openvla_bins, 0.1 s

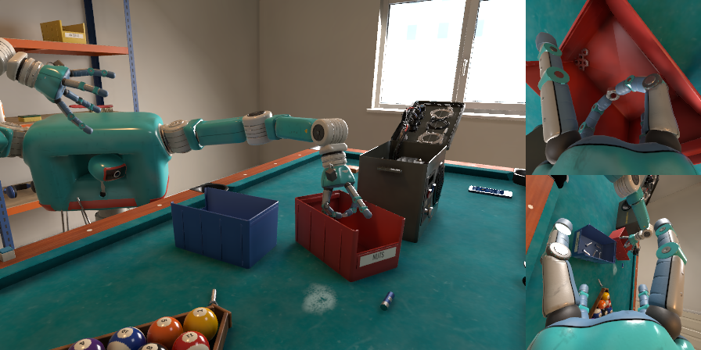R -382 -171 820, 82 34 45, 50 -8 -86, 126, tips 0 -73 123, 72 0 123, 0 72 123, -72 0 123. L 198 104 861, 16 99 -5, -89 12 -43, 12, tips 0 13 111, 87 0 116, 0 -12 111, -79 0 120. Camera 433, 0 -96 -27

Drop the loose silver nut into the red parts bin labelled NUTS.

128 128 128 128 128 128 255 128 128 128 128 128 128 128 128 128 128 128 128 128 137 130 129 129 128 0 128 128 128 128 128 128 128 128 128 128 128 128
